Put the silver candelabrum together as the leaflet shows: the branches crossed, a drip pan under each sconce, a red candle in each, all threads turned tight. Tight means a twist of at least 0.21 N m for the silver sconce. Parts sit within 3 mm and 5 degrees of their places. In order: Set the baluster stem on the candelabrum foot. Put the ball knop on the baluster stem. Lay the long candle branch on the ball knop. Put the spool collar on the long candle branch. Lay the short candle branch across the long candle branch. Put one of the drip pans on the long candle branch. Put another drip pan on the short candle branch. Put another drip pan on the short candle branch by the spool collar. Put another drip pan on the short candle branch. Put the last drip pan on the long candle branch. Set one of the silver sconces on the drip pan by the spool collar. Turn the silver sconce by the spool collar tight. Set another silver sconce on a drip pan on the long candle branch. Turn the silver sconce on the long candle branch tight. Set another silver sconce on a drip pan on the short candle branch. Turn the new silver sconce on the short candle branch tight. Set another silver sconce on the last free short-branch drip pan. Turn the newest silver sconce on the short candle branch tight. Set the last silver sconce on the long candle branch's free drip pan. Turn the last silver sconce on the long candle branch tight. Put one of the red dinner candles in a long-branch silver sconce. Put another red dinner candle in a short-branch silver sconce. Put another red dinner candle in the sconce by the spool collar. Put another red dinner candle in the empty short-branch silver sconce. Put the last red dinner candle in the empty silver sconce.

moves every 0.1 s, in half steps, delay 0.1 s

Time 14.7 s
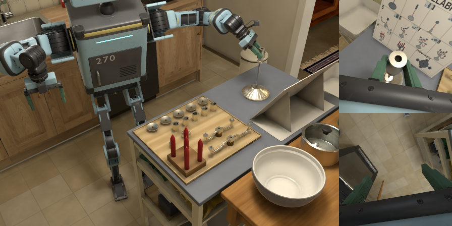C539 R372700512500600500593500538110e302661541 L607710619568565466454502411035e535694704

hold
hold
L500514500
L500534500
L500550500e492508504
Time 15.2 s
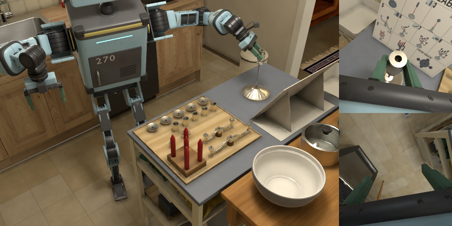C539 R372700512500600500593500538110e302661541 L607714619568565466455502411035e535694705

L500558500e490516505
L500562500e492514502
L498562500e492512502
L498562500e492510504
L500562500e496510500
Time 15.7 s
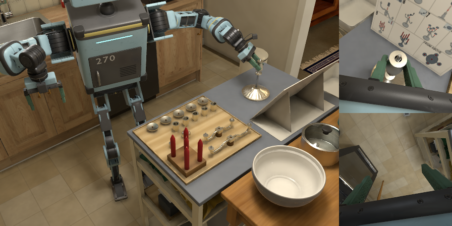C539 R372700512500600500593500538110e302662541 L607729619569565466455502411035e533697705

L500562500e498514496
L498560500
L498552500
L500544500
L500532500e498510498
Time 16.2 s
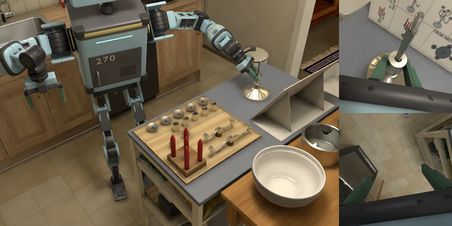C539 R372700512500600500593500538110e302662541 L608746619569565466455502411035e533700704

L500522500e496510500
L498510500e498508498
hold
L500500500
L500500500
L500500500500500500519
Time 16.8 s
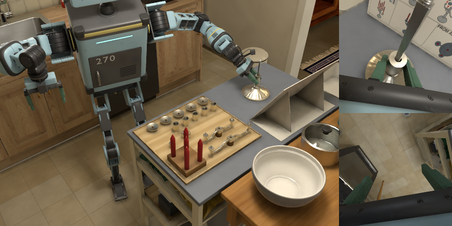C539 R372700512500600500593500538110e302662541 L608749619569565466455502411035e532702704

hold
hold
hold
hold
hold
L476494507500502502500
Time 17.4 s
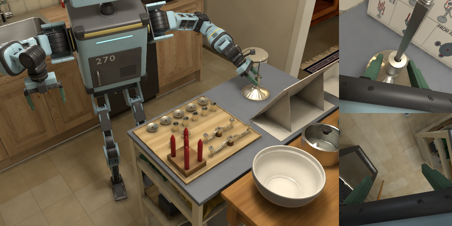C539 R372700512500600500593500538110e302662541 L608749619569565466455502411054e532701704

L450486509502504504500
L424482496502508506500e475496521
L408482475502510508500e483502513
L409486451504510508500e508500494
L418490433504510508506e541480474
